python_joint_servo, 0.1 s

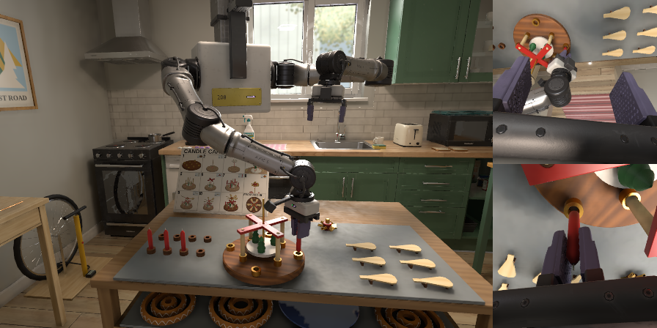R joints 65 0 -101 55 74 -67 -41, 544 43 973, 0 0 -100, -98 -20 0, 13. L joints 88 55 -85 130 89 -87 30, 406 204 1287, 5 -10 -99, 70 71 -3, 90. Torso joints 590. Base. Camera 1216 -350 1360, -92 31 -23, 33 95 -1
right.servo_j([1.126, -0.003, -1.769, 0.964, 1.292, -1.168, -0.708])
right.gripper.move(0.013)
left.servo_j([1.529, 0.966, -1.484, 2.263, 1.562, -1.518, 0.520])
left.gripper.move(0.090)
torso.move(0.590)
base.move(0.000, 0.000, 0.000)

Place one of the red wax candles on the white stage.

right.servo_j([1.121, -0.004, -1.769, 0.955, 1.292, -1.164, -0.715])
right.gripper.move(0.007)
